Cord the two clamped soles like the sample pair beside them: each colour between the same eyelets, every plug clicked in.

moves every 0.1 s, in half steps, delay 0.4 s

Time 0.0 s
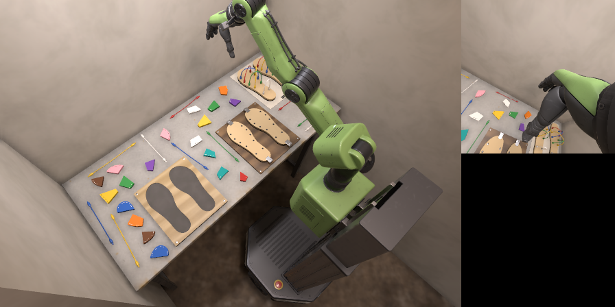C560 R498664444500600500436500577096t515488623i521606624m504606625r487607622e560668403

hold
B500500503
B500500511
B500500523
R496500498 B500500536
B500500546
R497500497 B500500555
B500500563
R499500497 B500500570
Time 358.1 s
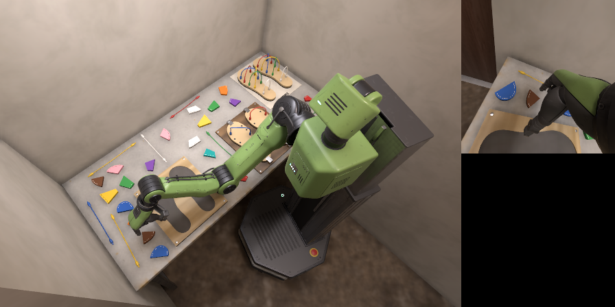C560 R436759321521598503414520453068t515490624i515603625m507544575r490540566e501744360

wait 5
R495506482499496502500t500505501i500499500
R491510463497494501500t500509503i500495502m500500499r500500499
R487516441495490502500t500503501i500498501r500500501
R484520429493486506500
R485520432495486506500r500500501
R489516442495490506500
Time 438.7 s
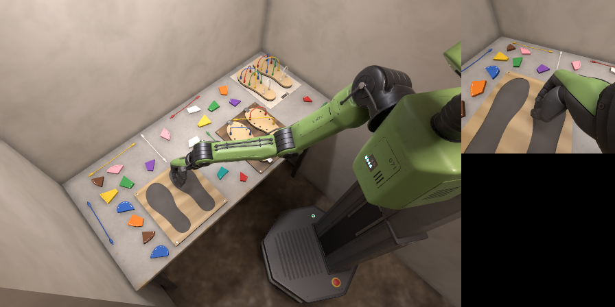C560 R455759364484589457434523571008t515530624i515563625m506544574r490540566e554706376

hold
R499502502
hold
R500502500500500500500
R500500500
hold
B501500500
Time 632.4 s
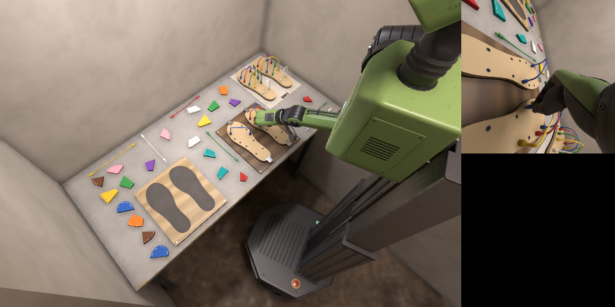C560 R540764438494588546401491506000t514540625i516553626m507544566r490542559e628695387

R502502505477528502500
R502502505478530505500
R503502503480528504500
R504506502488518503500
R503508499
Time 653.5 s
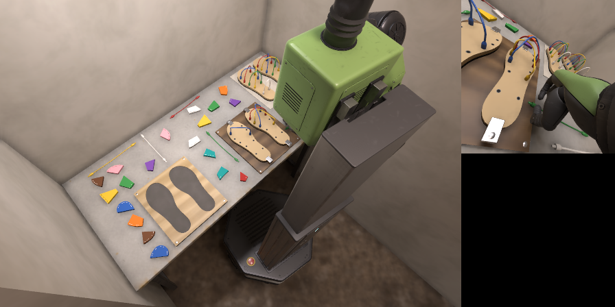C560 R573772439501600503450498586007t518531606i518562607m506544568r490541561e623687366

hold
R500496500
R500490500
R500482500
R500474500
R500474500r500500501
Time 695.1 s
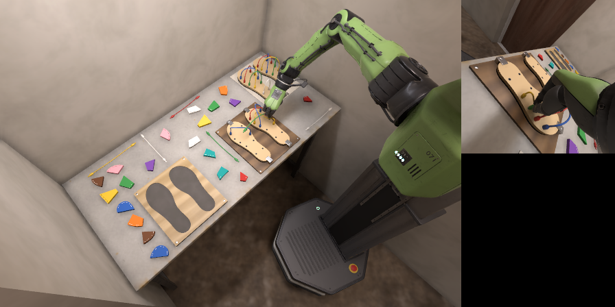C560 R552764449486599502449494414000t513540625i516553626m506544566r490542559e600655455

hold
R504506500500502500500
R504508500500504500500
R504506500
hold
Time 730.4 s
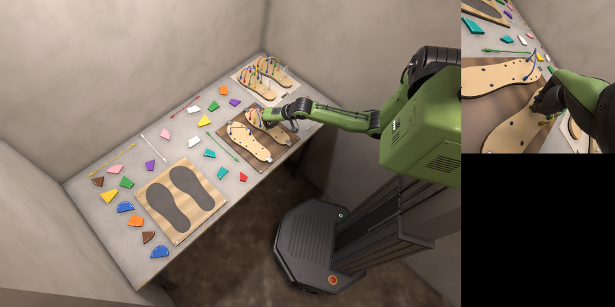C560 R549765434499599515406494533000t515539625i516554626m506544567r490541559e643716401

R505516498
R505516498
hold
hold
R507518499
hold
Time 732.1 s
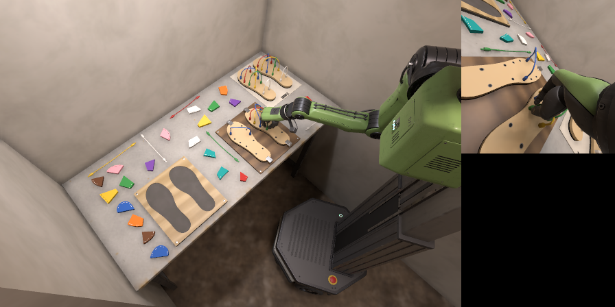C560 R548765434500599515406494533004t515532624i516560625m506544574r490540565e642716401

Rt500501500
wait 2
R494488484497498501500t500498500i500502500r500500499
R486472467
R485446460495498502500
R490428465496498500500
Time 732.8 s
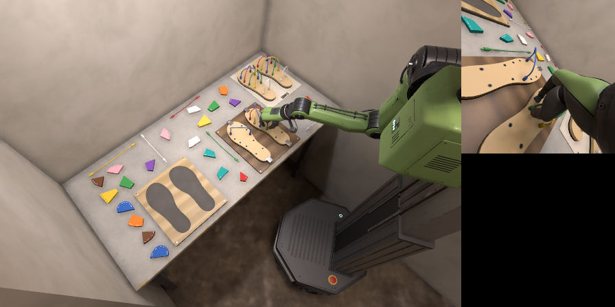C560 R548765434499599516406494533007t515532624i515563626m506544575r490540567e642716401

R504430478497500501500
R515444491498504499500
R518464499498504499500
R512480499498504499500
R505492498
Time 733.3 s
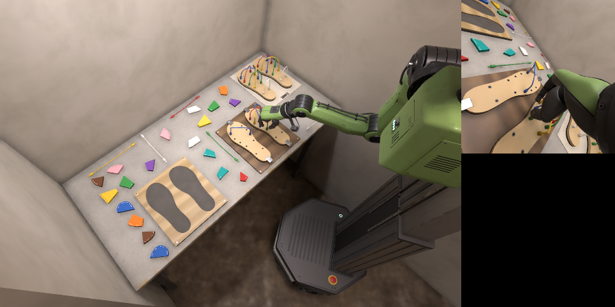C560 R546751426498599512405494532010t515529624i515564626m506544575r490540566e641716397

hold
R500500500
hold
hold
B500500506
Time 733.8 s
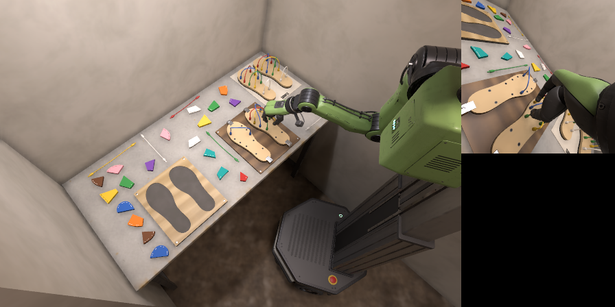C560 R549746426499599511406495535010t515529624i515564626m506544575r490540566e642716398

R500500500 B500500517
B500500531
R498500499 B500500543
B500500553
B500500562
R499500497 B500500569
B500500575
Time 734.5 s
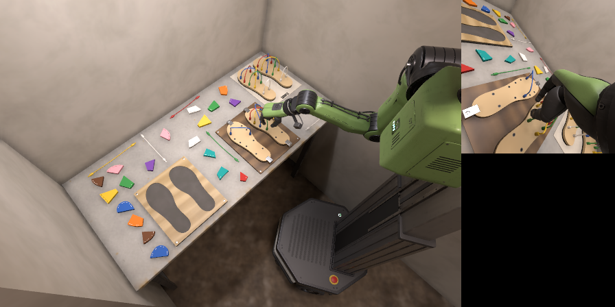C560 R544746421498599511404495529010t515529624i515564626m506544575r490540566e637716398

B500500578
B500500579
B500500577
B500500574
B500500569
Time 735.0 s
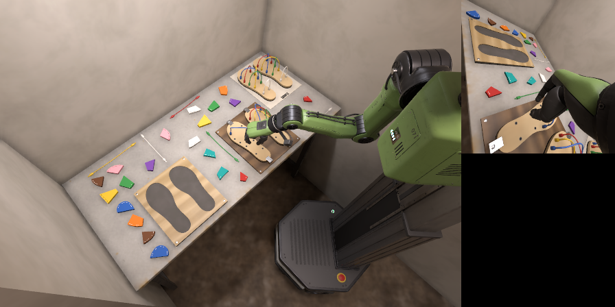C560 R527746394496599510400495504010t515529624i515564626m506544575r490540566e623716396

B500500562
B500500553
B500500542
B500500531
R501500503 B500500519
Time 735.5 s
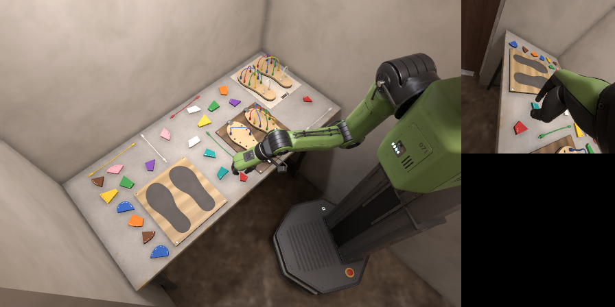C560 R516746362493599509403495477010t515529624i515564626m506544575r490540566e608716389

B501500507
B506500500
B515500499
B525500499
B534500499
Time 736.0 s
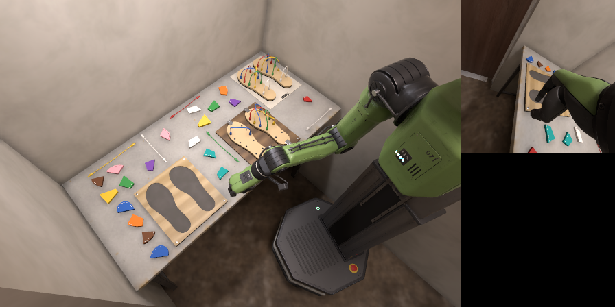C560 R515746347492599508406495465010t515529624i515564626m506544575r490540566e604716386

R495502497 B543500500
B550500500
B557500500
B562500500
B566500500
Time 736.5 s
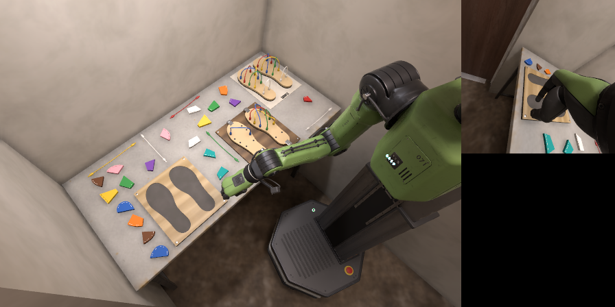C560 R504746343492599508406495466010t515529624i515564626m506544575r490540566e590716381

B568500500
B570500500
B571500500
B569500500
B566500501
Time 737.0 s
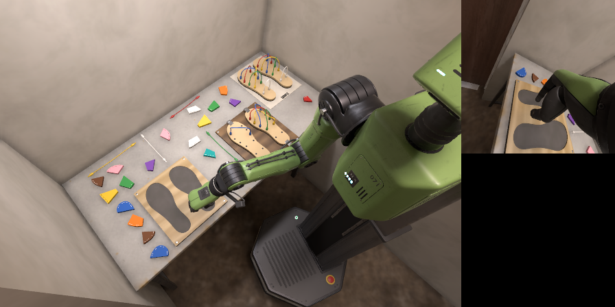C560 R474746330492599508406495466010t515529624i515564626m506544575r490540566e560716368

B562500501
B558500500
B551500500
B543500500
B535500500
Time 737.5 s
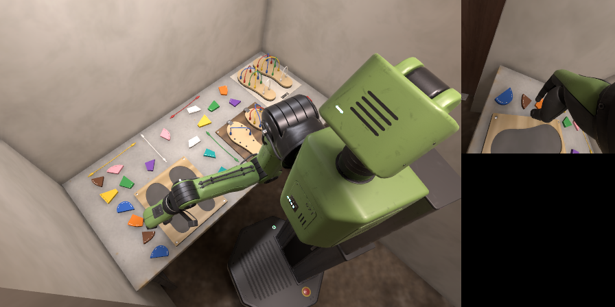C560 R440746316492599508406495466010t515529624i515564626m506544575r490540566e526716354

B526500500
B517500500
B507500499
B502500490
B499500474
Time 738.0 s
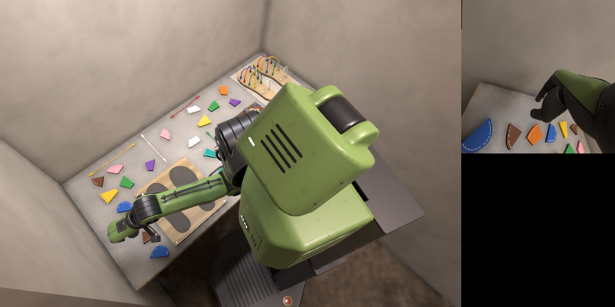C560 R418746306492599508406495466010t515529624i515564626m506544575r490540566e506716345

B500500457
R499500502 B500500448
R499502502 B500500452
B500500466
hold
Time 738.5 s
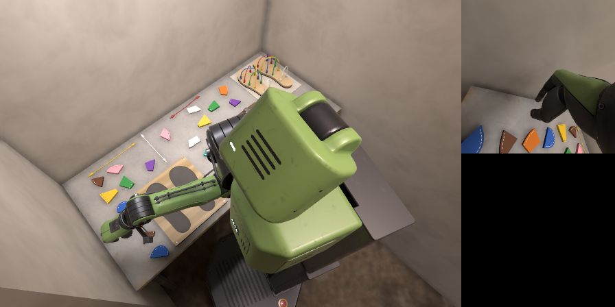C560 R416746311492599508405495470010t515529624i515564626m506544575r490540566e508716347

R499498497
hold
hold
hold
hold
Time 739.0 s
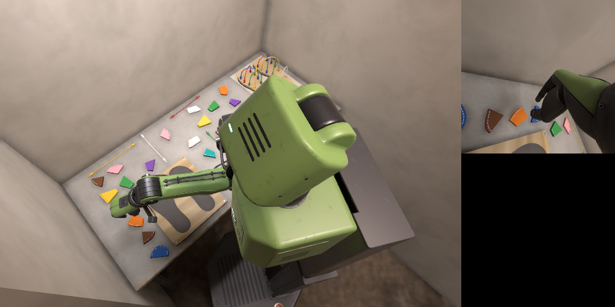C560 R419746327493599509402495482010t515529624i515564626m506544575r490540566e513716350

hold
Rt500495501i499507501
Rt500482502i499521502
Rt500468501i499534500
Rt500465498i500533497
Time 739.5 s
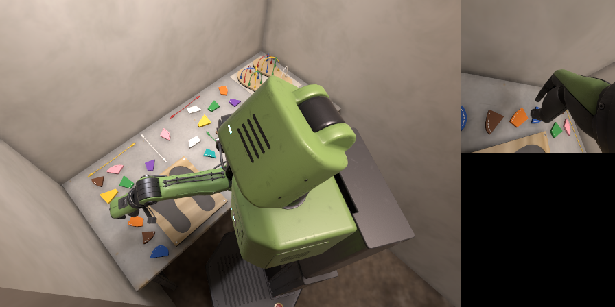C560 R418746326493599509402495482010t515529624i515564626m506544575r490540566e513716350

Rt500474496i501521496
hold
hold
Ri500503499
hold
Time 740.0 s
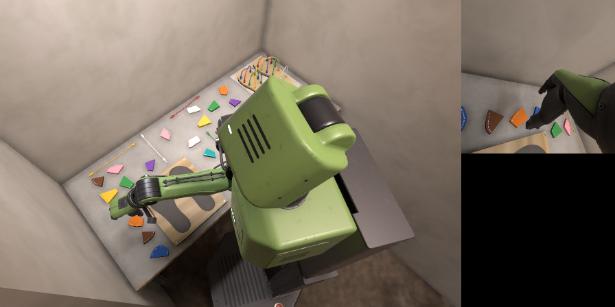C560 R418746326493599509402495482061t515496625i514600625m506544575r490540566e513716350

hold
hold
hold
hold
hold
R494504523501508498500t500511502i500495502
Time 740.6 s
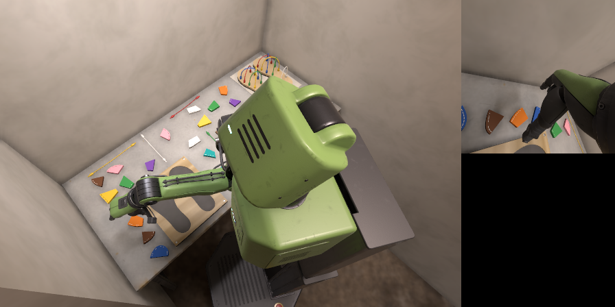C560 R418746326493599509402495482072t515487623i515605624m506544575r490540566e513716350

R486510549502518496500t500516502i500488502
R480518577503526493500t500509501
R476524595504534491500t500505500i500495500
R474526603504536491500t500503500i500498500
R476524604506536492500i500497500
R478522604508536493500t500503500i500498500
R480522605507538494500t500507500i500494500m500500498r500500498
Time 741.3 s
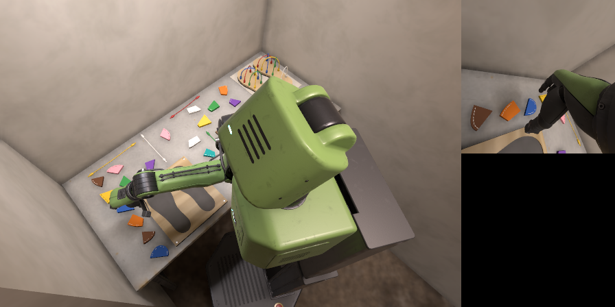C560 R415750341500599512400500500054t515500624i515594626m506544575r490540566e508714360

R482522606507538494500t500501500i500501500m500500499r500500499
R483520609507536494500t500505500i500496500m500500499
R485518608509536495500t500497500i500501500m500500501r500500501
R487516609508536497500
R491516610508538497500
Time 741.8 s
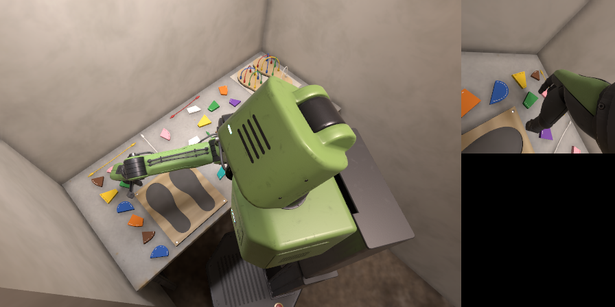C560 R409756368511598515406506534045t515506624i515589626m506544573r490540565e499708373

R496516608508536497500
R499514601506534496500
R503512589505530498500
R505508566504522500500
R505504542503514499500
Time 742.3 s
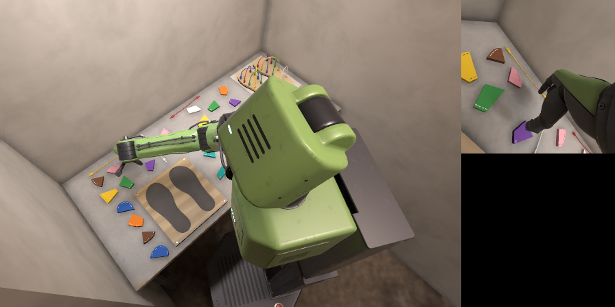C560 R407762397521597516423506564048t515504625i515590626m506544574r490540566e489701380

R504500524503508499500
R503500512500504500500
R502500505500502500500
hold
hold
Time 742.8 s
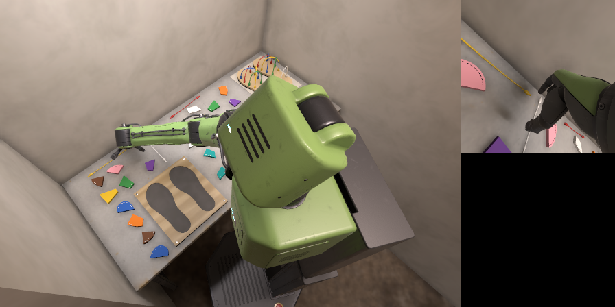C560 R407764412525596514436505577048t515504625i515590626m506544574r490540566e483698381

hold
R490508498497500501500
R479516497496498500500
R471524496494498499500
R473528496493498501500
R484528497493498501500
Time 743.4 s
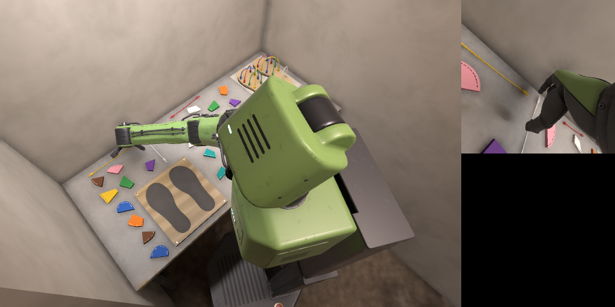C560 R407764413525596514437505578048t515504625i515590626m506544574r490540566e482697381

R496524500
R500518500
R503512499
R503506499500500500500
R503504499
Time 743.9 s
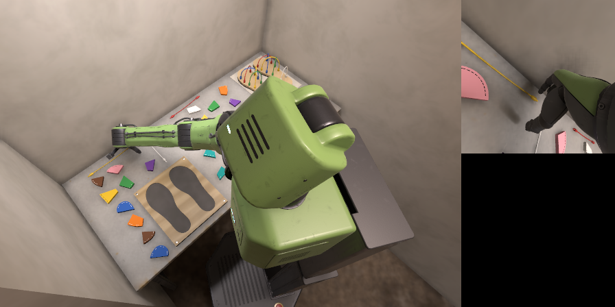C560 R402771412525596509436510576048t515504625i515590626m506544574r490540566e474696376

R504502495
R508500493
R512500488
R516500483
R517500482
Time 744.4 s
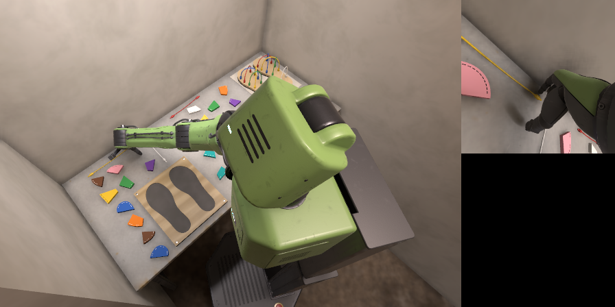C560 R402774412525597508436510576048t515504625i515590626m506544574r490540566e474697375

R515500483
R513500486
R510500489
R506500492
R503496495
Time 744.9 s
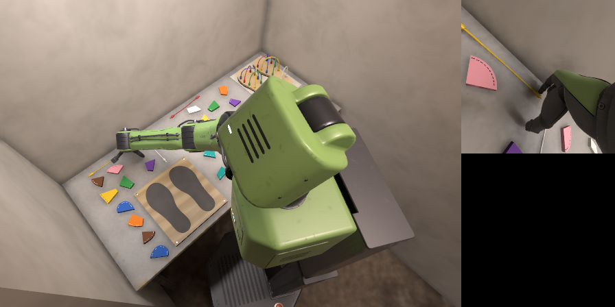C560 R406774408525597508436510576048t515504625i515590626m506544574r490540566e480699376

R501480498502500501500
R497464501504502500500
R497472501
R497488501
hold
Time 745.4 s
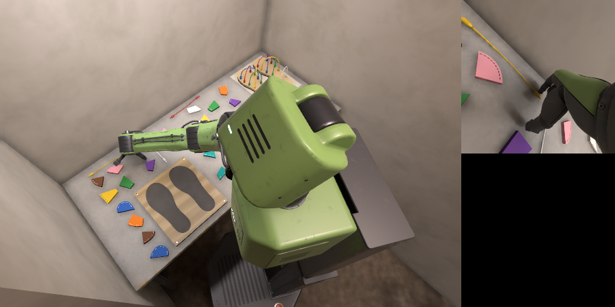C560 R408773406525597508436510576048t515504625i515590626m506544574r490540566e483700377

hold
R502500501501500503500t500501499i500499498
R501502503499502506500t501506493i500491486
R501502503498504508500t501511484i501489482
R503502503498504508500t501510484i501491485
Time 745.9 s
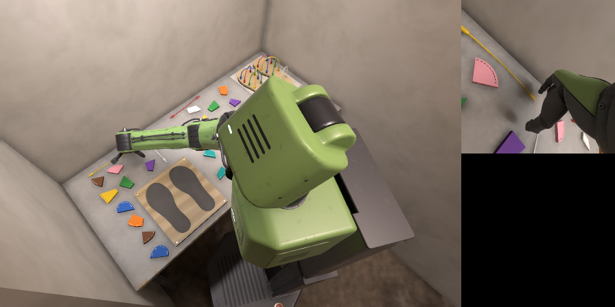C560 R407768406525596510436509577048t515504625i515590626m506544574r490540566e483699378

R502502505500504509500t500509488i501491493
R503502508499506511500t501511495i501490499
R504500506499506513500i502488500
R505500504498506514500t501510499i500495500
R504502506498506514500t500504500i500499499
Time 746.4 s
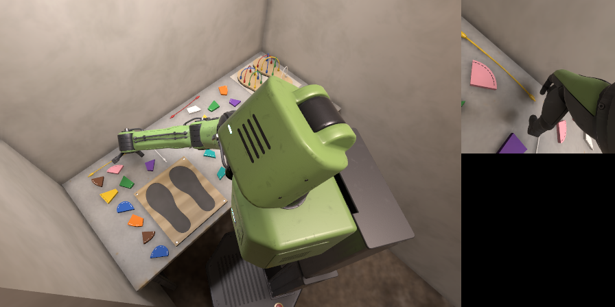C560 R408769407519598509438505578030t516515609i516577608m506544574r490540566e486700380

R505502509499506513500t499497500i500498499m500500499r500500499
R502502510499506513500t500497500i500498500m500499500r499500500
R502502510497506512500t500501500r500500501
R505502509498506510500m500500501r500500501
R505502509498504510500
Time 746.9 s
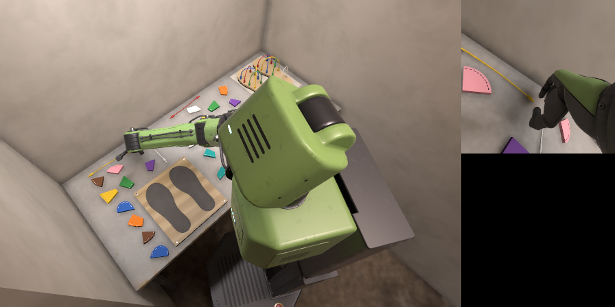C560 R408769409508599507442499582013t517528606i517567607m506544574r490540566e491699383

R505504509498504508500t500501499i500497499m500501499r500500499
R503502508498504508500t501502500i500499500m500501500
R502502505t500501499i500498499m500500499
R500502504t501501500i500501500m500500501
R501500503499500502500
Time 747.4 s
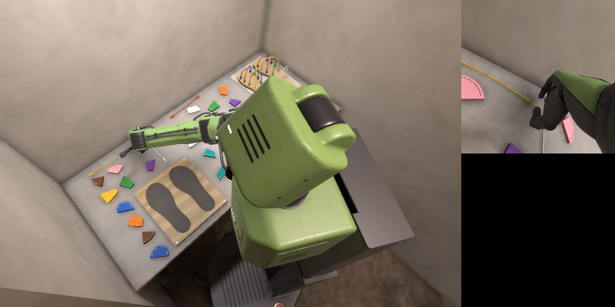C560 R408770411498600504447495584012t517528607i517565608m506543575r490540566e494699385

R501500503
hold
hold
hold
R489508499497502501500
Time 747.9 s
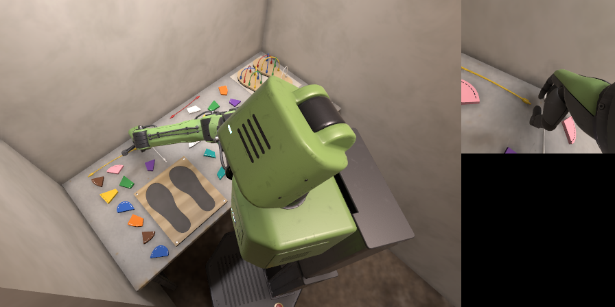C560 R409771412495600504448494585010t518529606i518564607m506544574r490540566e495698386

R480518500496502500500
R477526498494502499500
R478530499493502501500
R485528500
R494522499496500500500
